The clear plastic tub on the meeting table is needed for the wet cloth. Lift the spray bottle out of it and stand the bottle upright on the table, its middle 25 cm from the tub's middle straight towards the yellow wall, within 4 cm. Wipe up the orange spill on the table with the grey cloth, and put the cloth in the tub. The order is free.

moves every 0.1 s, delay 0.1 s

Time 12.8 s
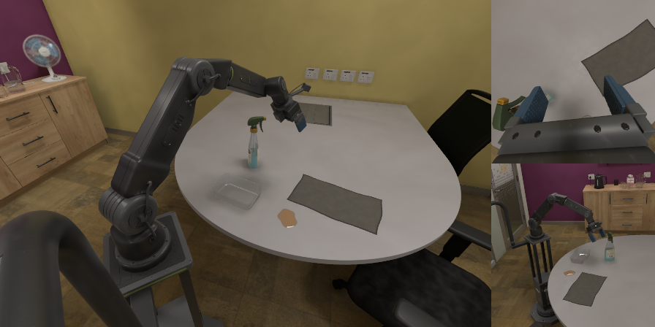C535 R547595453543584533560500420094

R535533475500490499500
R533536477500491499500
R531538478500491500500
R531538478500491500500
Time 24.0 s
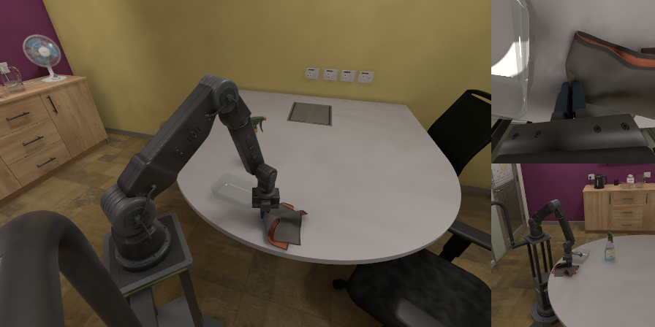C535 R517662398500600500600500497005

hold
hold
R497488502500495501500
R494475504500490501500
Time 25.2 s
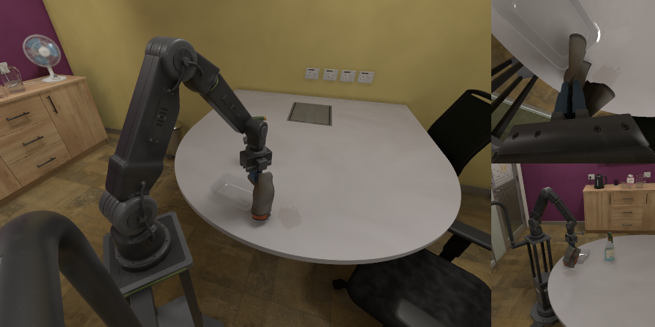C535 R506624408500600500585500552004

R468474533500472501500
R467482534501473500500
R472489529501478500500
R479494521500484500500
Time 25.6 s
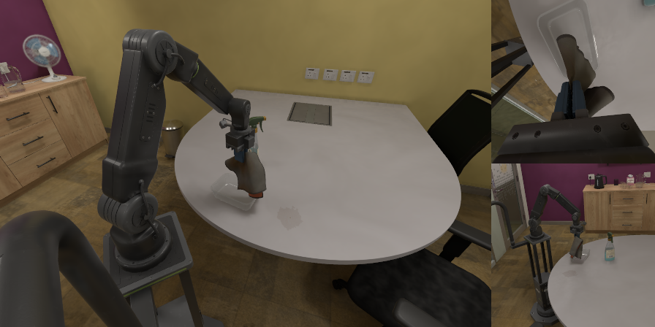C535 R493613421500600500559500581004

R488498511500491501500
hold
hold
R501500500
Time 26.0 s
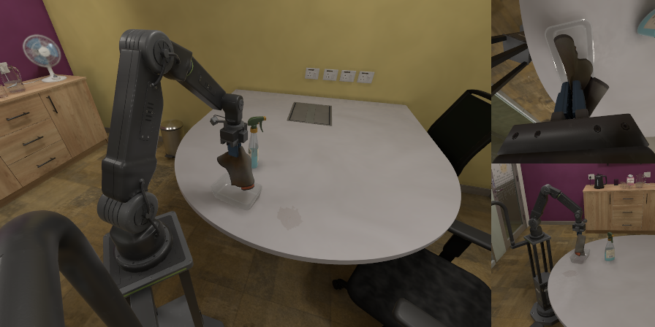C535 R489612426499600500550501587004

hold
hold
hold
hold
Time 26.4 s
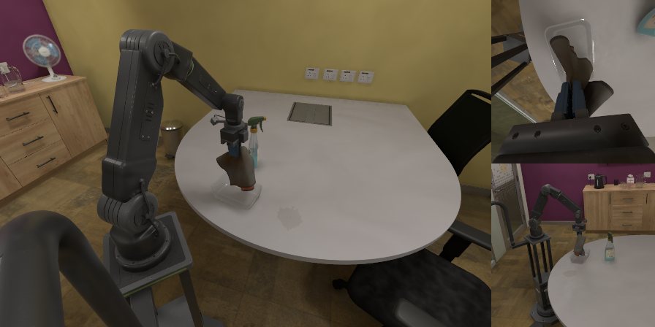C535 R489612426499600500550501587004

hold
hold
hold
hold
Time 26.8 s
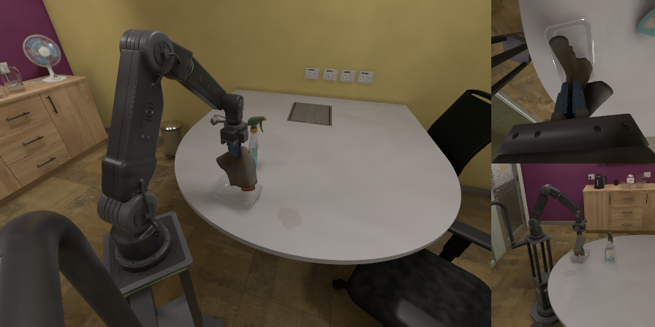C535 R489612426499600500550501587004

hold
hold
hold
hold
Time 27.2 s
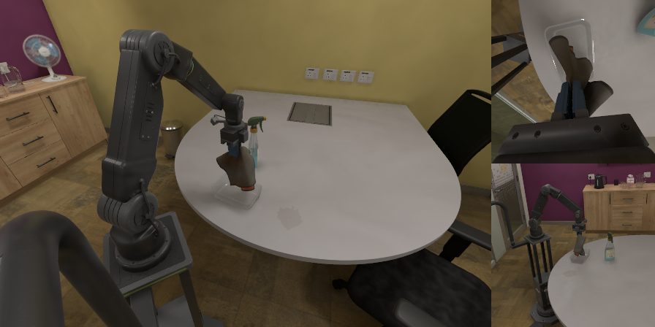C535 R489612426499600500550501587004

hold
hold
hold
hold
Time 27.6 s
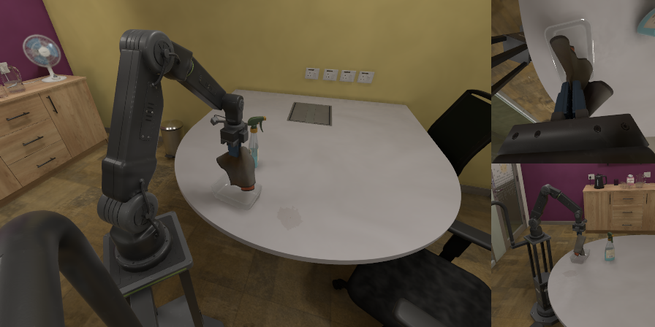C535 R489612426499600500550501587004

hold
hold
hold
hold
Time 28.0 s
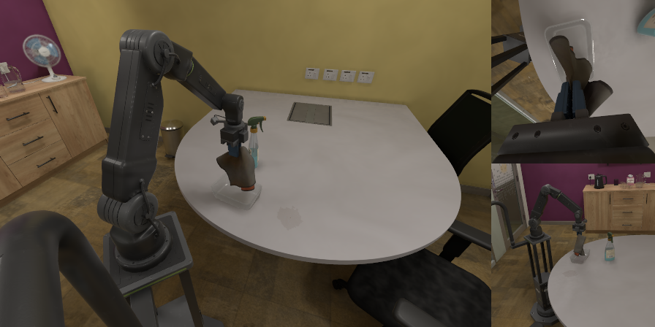C535 R489612426499600500550501587004

hold
hold
hold
hold
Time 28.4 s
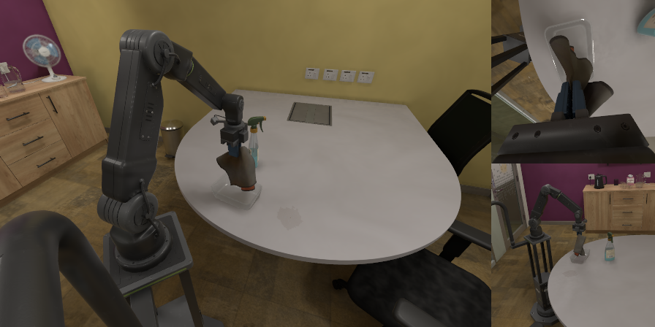C535 R489612426499600500550501587004

R500511500500499499500
R501523500
R501535500
R501542500
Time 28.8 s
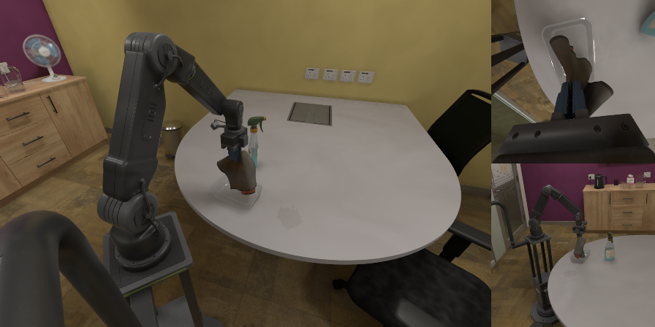C535 R489619426500600499550501587004

R499547498501500499500
R498547496
R497545494
R496544493500500500500
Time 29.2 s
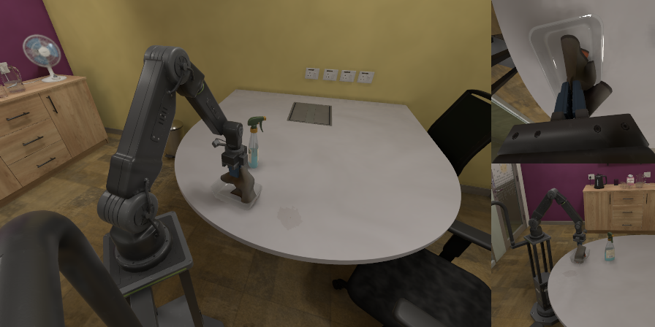C535 R489638425500600500550500587004

R497539494
R498534497
R499527499
R500522500
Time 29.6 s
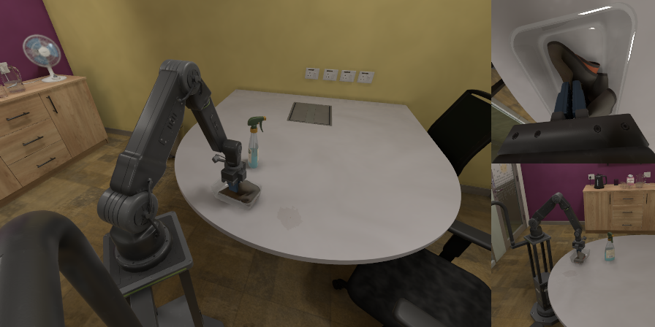C535 R488652423500600500550500587004

R500513500
hold
hold
hold
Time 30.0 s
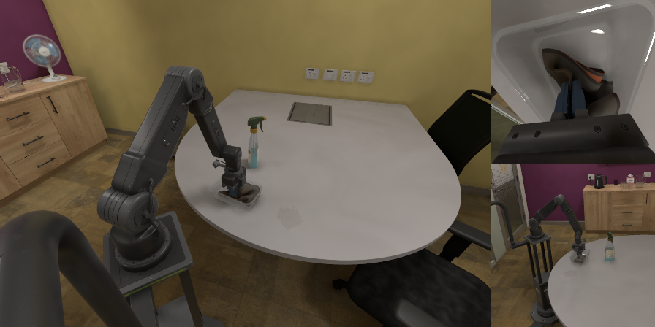C535 R488658423500600500550500587004

R500500500500500500530
hold
hold
hold
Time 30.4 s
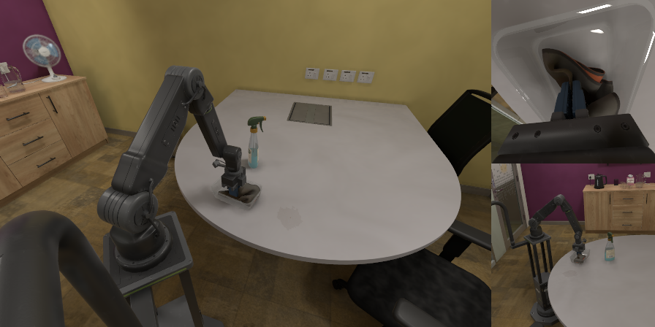C535 R488658423500600500550500586004

hold
hold
hold
hold
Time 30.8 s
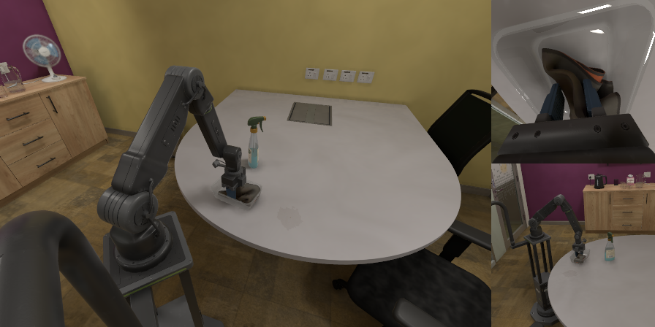C535 R488658423500600500550500587034

R501493500
R501480500
R500466500500500500540
R500454500500500500540
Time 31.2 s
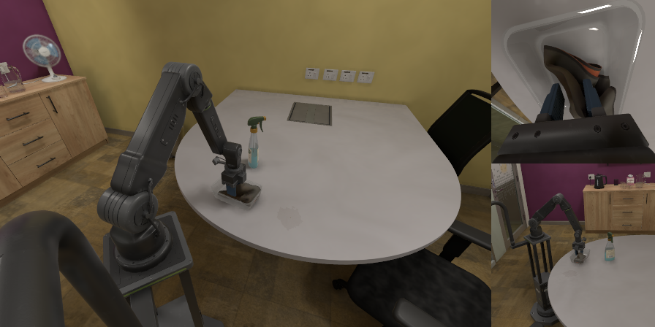C535 R488653423501600500550500587034

R500448500499500500540
R500446500499500500540
R500453500500500500540
R500463501500500500540
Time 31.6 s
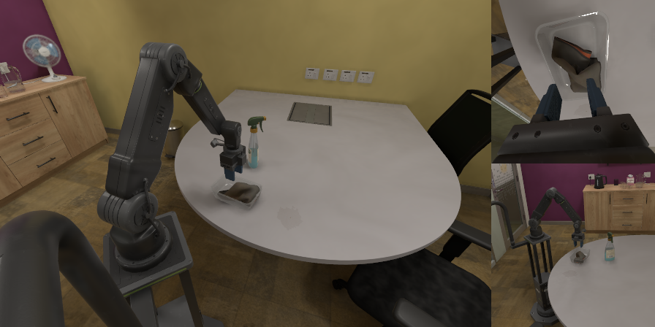C535 R488634423501600500550500587044

R500477500500500501540
R500490500500500501532
R500498500
hold
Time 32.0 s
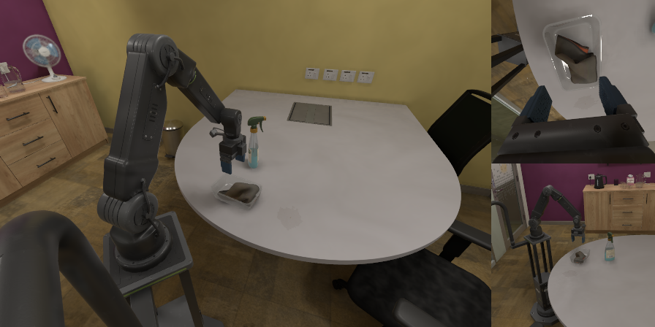C535 R488623423500600500550500587085

hold
hold
hold
hold
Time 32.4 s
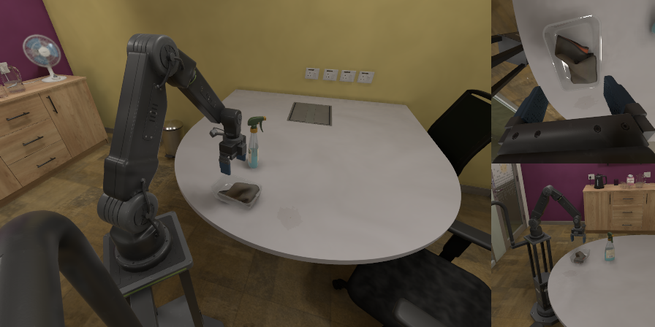C535 R488623423500600500550500587094

hold
hold
hold
hold
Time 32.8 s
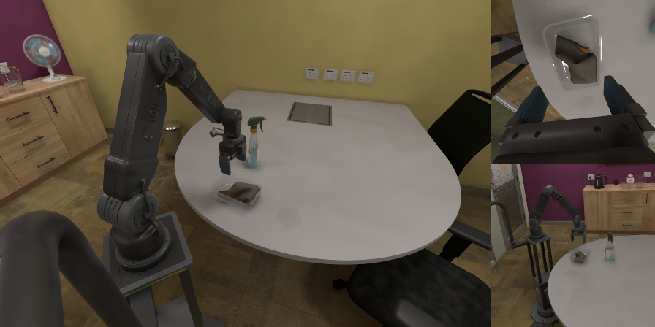C535 R488623423500600500550500587094

hold
hold
hold
hold
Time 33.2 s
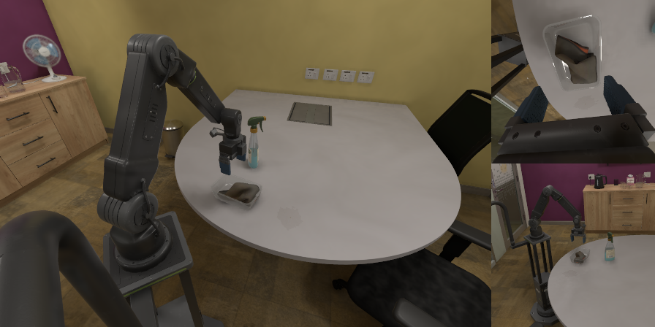C535 R488623423500600500550500587094

hold
hold
hold
hold
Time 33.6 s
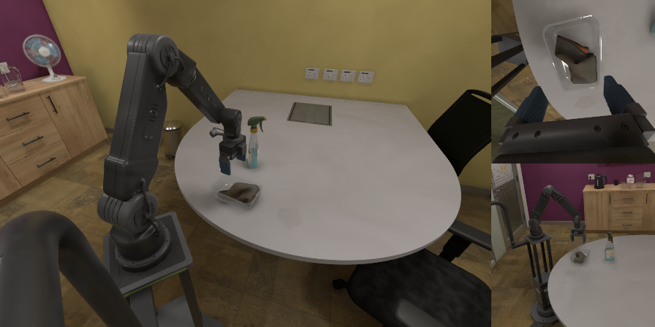C535 R488623423500600500550500587094

done
